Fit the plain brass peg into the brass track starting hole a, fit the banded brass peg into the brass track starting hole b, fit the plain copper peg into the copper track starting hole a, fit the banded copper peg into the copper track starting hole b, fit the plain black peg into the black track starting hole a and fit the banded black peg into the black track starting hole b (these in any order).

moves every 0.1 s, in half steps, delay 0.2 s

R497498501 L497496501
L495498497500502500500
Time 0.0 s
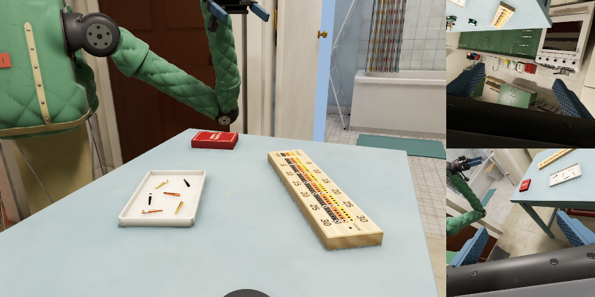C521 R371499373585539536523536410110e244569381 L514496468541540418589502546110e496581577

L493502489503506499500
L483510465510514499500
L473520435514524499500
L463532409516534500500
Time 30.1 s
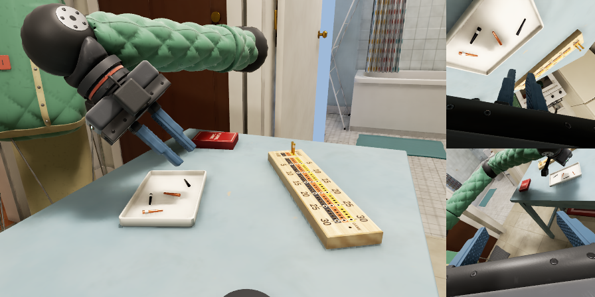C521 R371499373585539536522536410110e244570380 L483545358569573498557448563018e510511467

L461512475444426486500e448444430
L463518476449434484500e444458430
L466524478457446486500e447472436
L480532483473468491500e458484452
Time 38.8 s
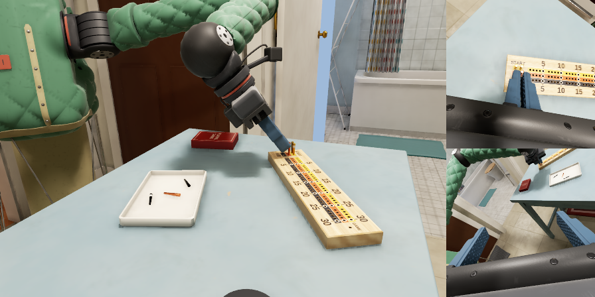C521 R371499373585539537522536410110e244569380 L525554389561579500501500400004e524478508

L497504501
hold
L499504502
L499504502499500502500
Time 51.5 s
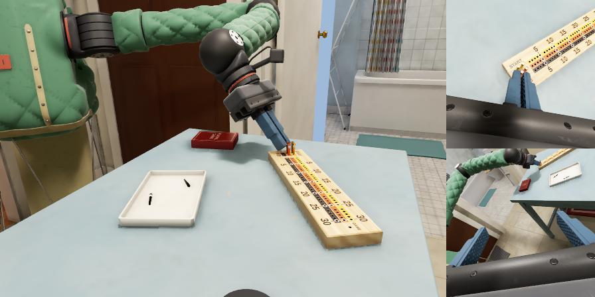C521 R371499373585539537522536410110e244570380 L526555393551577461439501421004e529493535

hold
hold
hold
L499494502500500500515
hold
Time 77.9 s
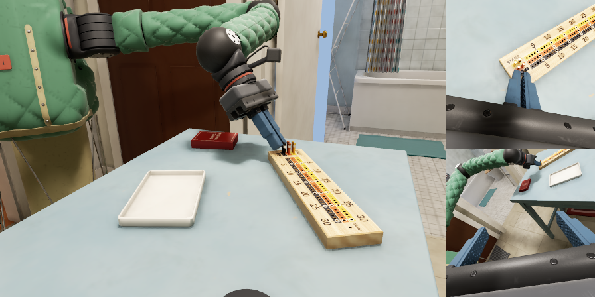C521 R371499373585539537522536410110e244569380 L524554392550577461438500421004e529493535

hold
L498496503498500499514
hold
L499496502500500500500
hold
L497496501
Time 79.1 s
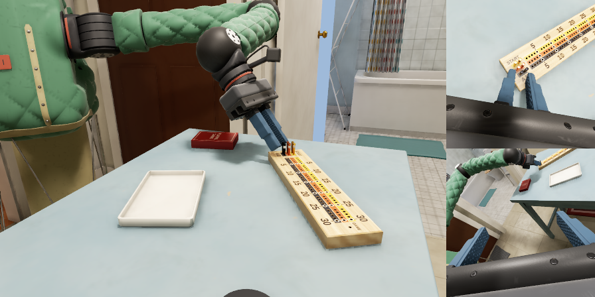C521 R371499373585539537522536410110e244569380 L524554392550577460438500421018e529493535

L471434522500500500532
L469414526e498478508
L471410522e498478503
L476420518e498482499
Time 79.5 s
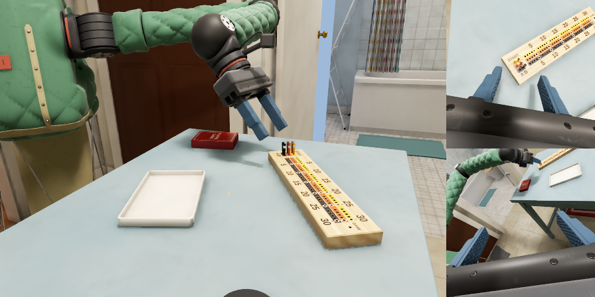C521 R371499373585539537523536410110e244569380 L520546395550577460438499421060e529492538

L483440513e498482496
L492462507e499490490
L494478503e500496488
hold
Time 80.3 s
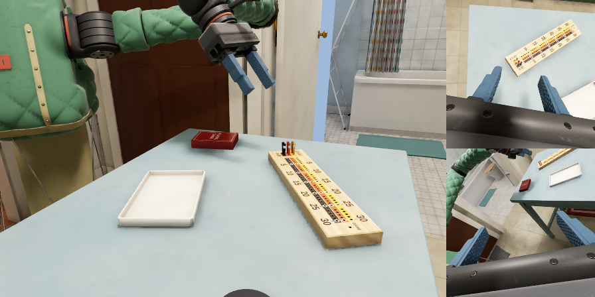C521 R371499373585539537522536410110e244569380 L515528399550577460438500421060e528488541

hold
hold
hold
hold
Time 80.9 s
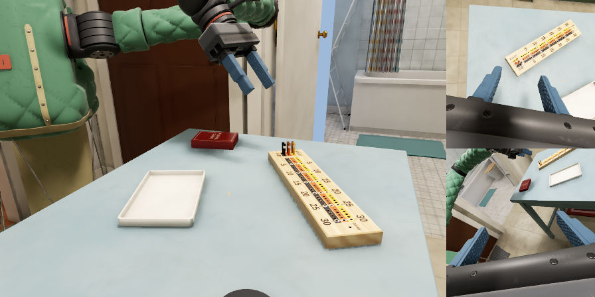C521 R371499373585539537522536410110e244569380 L515528399550577460438500421060e528488541

done
